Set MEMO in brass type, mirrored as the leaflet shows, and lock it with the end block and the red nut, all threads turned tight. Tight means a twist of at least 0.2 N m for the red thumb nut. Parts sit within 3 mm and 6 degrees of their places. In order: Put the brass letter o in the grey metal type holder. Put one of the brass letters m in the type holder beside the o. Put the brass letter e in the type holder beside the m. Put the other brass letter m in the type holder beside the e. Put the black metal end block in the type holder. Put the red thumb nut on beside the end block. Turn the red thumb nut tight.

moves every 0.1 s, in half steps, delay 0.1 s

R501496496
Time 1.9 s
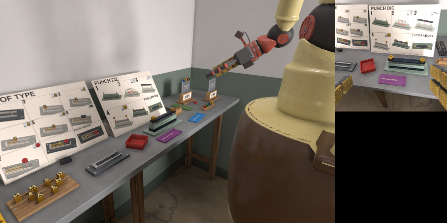C521 R546541458424556533543505590132e594405396

B503497500
B509490500
B518481500
B526473500
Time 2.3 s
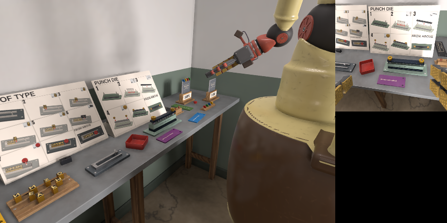C521 R546540460424556533543505590132e593405398

B533466500
B537461501
B540458501
B539458500
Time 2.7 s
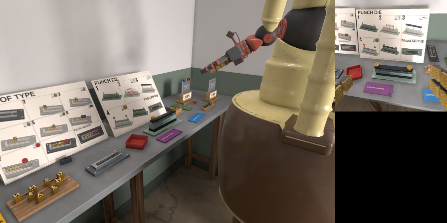C521 R544541486424557533543505590132e591405424

B536461500
R503496492 B532467500
B525474500
B517483500
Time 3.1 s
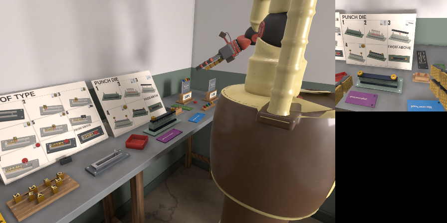C521 R542541506424557533543505590132e590405443

B508492500
hold
hold
hold
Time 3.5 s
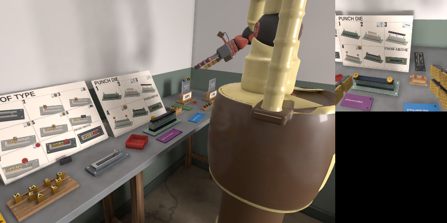C521 R542540507424556533543505590132e589405445

hold
hold
hold
hold
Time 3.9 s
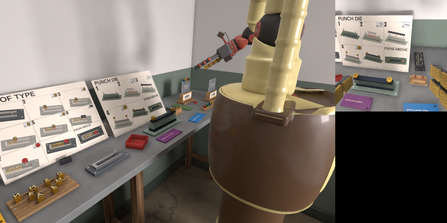C521 R542541509424557533543505590132e589405447

hold
R489502484498494500460
R472508473494488499460
R453514457490478498460
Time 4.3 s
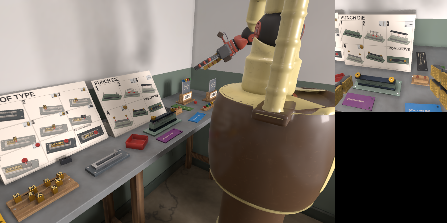C521 R539542506423557528539507592131e588405447

R437518440486470498500
R423522428485464495460
R415524418483460491460
R413526414482460489460
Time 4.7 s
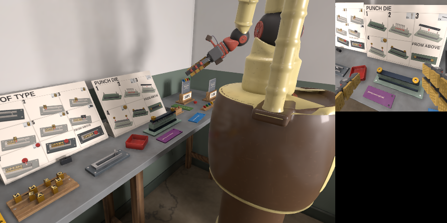C521 R526547494422562506519515597107e583406452

R414526412484460487460
R414524412487460483460
R413524414489462482460
R413524416491464480460
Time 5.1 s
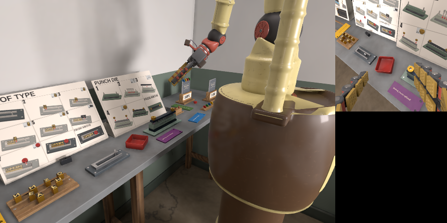C521 R504554474435571473490527596078e565408456

R413526414493464481460
R413526416498464479460
R413526416499466480468
R415526418504468478500
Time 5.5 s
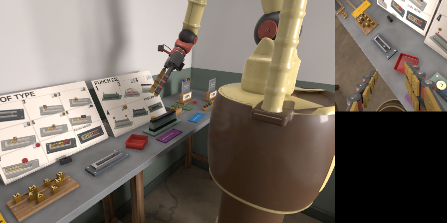C521 R485560456457579456470533590042e545410453

R414530420508470479500
R414530420509472481500
R414532420511472484500
R416534422513472484500
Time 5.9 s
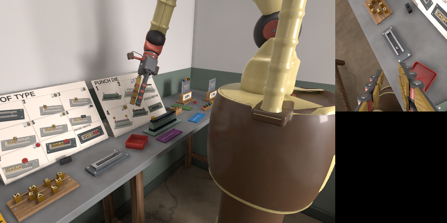C521 R466568438481587455456533584028e524416444

R418536425515474486500
R418538425518476489500
R418538425520476491500
R418540425521478494500
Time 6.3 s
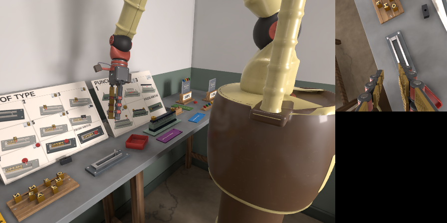C521 R447577422499594465444528578028e506425431

R419542427521478498500
R419546427520478499500
R421546427522480502500
R421548427523480506500
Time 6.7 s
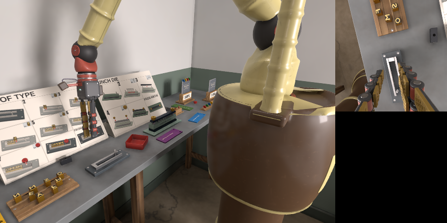C521 R431586408506598479433519572028e495434419

R421546429521480508500
R428542437519482509500
R438538447516486511500
R456528462510490510500
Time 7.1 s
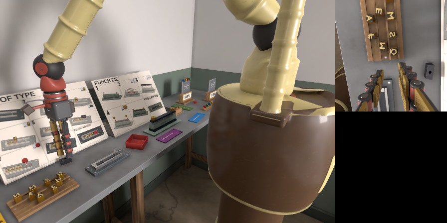C521 R413598392503600497422504563028e484452401

R474516475507494507500
R490504490
hold
hold
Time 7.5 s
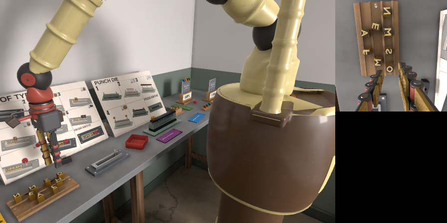C521 R408601389501600501421500561028e482456398

hold
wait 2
R504496501
R506492501
hold
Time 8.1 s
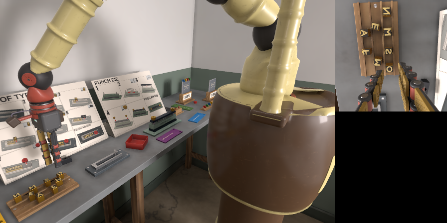C521 R409601389500600500421500561028e483455398

hold
hold
hold
R506508503
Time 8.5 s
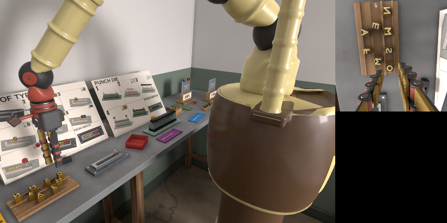C521 R409600389500600500421500561028e483455398

R510522504
R511538504
R510542504
R508536503
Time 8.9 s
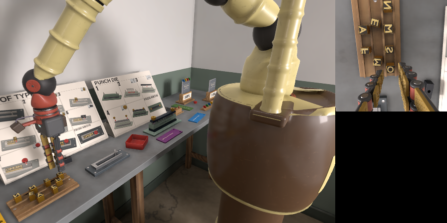C521 R410608390501600500421500561028e481460398

R504524501
R504514501
R504506501
hold
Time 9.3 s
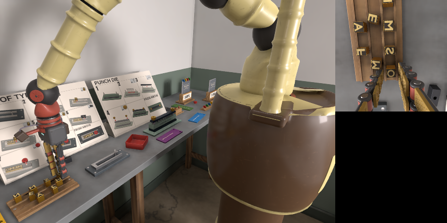C521 R410613390500600500421500561028e480463398

hold
R502496500500500502482
hold
R504496501500500500500
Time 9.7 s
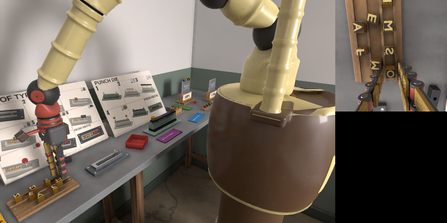C521 R410613390500600500421500561028e480463398

hold
hold
hold
hold
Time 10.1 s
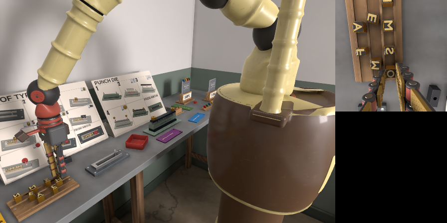C521 R410613390500600500421500561016e480463398

hold
hold
R502496498500500500493
hold
R504496501
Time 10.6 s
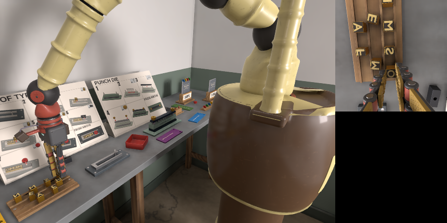C521 R410613390500600500421500561016e480464398

hold
hold
hold
hold
R502478500
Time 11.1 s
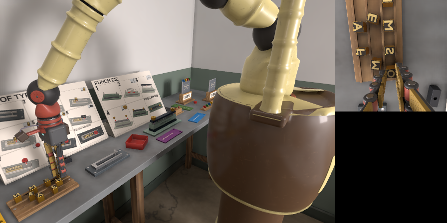C521 R411613390500600500421500561016e480463398

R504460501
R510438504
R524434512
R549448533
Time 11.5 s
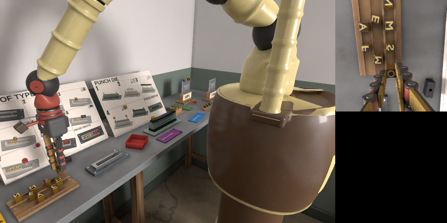C521 R412602391499600500421499561016e484454399

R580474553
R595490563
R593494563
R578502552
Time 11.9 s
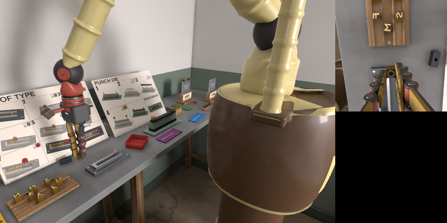C521 R430599403499600500421499561016e490442406

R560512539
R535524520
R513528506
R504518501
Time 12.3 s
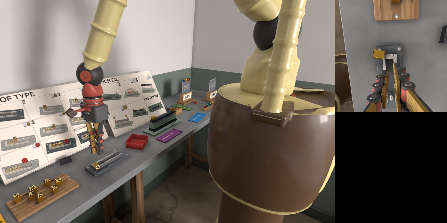C521 R439604408500600500421500561009e490443409

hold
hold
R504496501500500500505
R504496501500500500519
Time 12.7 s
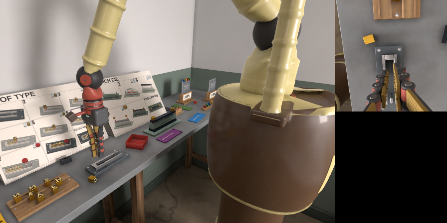C521 R439605409500600500421500561009e490444409

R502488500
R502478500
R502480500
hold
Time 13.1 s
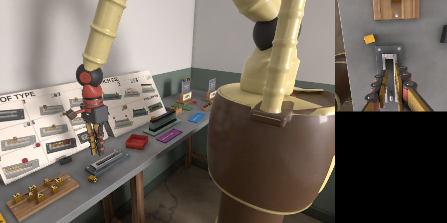C521 R438603409500600500421500561021e491442409

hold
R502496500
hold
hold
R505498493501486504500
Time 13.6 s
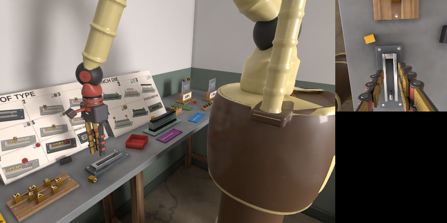C521 R438602409500600500421500561028e491442409

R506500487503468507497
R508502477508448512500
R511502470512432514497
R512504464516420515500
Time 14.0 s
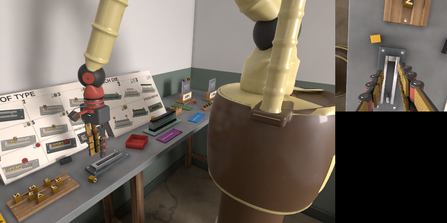C521 R439603405494600503407493535027e493440404

R511504461518416513500
R513504462518420511500
R512504466520424512500
R514504468525424510500
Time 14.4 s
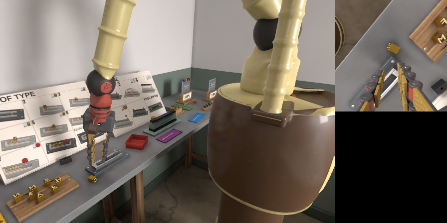C521 R441605397481598509405483474025e500442397

R514504464529420509500
R514506464531420507500
R514508466531426507500
R511504473527440507500e527526474
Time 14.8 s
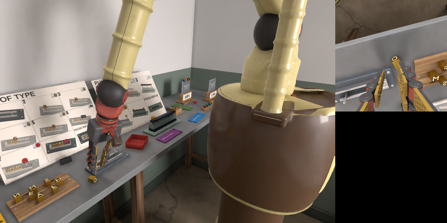C521 R443607389468594514437490423025e512449391

R507500481520458503500e508514479
R504500490512478502500
R505500497504492501500
hold
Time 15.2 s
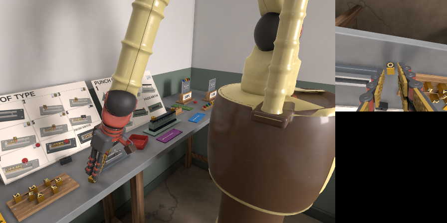C521 R444608386461591517460500408025e514450388

hold
R504498503
R499508504
R493518507
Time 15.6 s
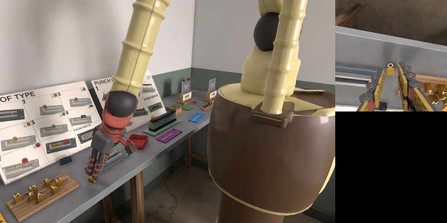C521 R443608386461591517460500408025e514451388

R490524508500502500500
R490524508
R493520507
R495516505
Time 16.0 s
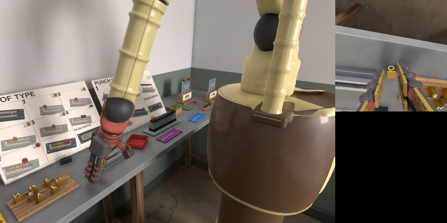C521 R441614387462591517459500409025e511457389

hold
hold
R502496500
hold
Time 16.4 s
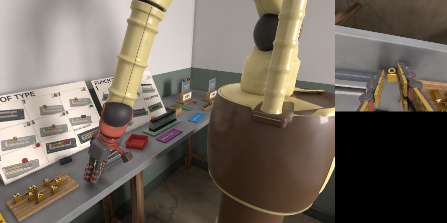C521 R440616388462591517459500409025e511458389

hold
R502496500500500500486
hold
hold
